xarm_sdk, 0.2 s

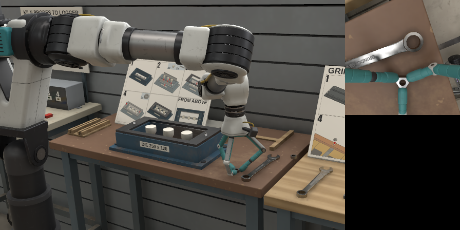R 384 -469 829, 0 0 -100, -51 86 0, 16, tips 0 -14 167, 12 7 168, -13 8 167. Base. Camera -872 -963 1467, 83 47 -30, 47 -88 -6
arm.set_servo_cartesian([383.7, -468.9, 829.3, -179.9, -0.2, -149.6])
arm.set_gripper_position(77)
arm.move_thumb(0.0, -13.7, 167.0)
arm.move_index(12.3, 6.9, 167.7)
arm.move_middle(-13.0, 7.6, 167.4)
base.move(0.0, 0.0, 0.0)

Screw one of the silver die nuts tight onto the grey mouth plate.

arm.set_servo_cartesian([383.4, -468.8, 828.5, -180.0, -0.3, -149.6])
arm.set_gripper_position(54)
arm.move_thumb(0.0, -13.7, 168.0)
arm.move_index(11.3, 6.9, 167.7)
arm.move_middle(-9.0, 4.6, 167.4)
base.move(0.0, 0.1, 0.0)
